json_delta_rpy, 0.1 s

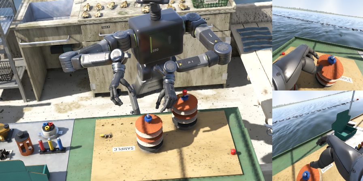R 460 -352 350, 68 28 -68, 42 -91 4, 72, tips 15 3 124, 24 89 125, 6 92 125, -10 40 66, -22 39 60. L 471 -186 230, 21 -67 -71, -98 -18 -12, 13, tips 15 -27 124, 15 -66 126, 6 -43 74, -10 -40 66, -22 -39 59. Base. Camera 1807 -693 1538, -74 22 -64, 34 94 -8

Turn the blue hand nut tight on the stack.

{"right": {"position": {"x": 0.9, "y": 2.8, "z": -2.2}, "rotation": {"roll": -2.0, "pitch": -0.1, "yaw": 3.8}, "grip": 0.54, "thumb": {"thumb_x": 0.0, "thumb_y": 4.8, "thumb_z": 0.0}, "index": {"index_x": 0.0, "index_y": -0.9, "index_z": 0.1}, "middle": {"middle_x": 0.0, "middle_y": -2.4, "middle_z": 0.0}}, "left": {"position": {"x": -5.0, "y": -0.3, "z": -3.3}, "rotation": {"roll": 1.1, "pitch": -3.8, "yaw": -0.7}, "grip": 0.10, "thumb": {"thumb_x": 0.0, "thumb_y": -3.0, "thumb_z": 0.0}}}
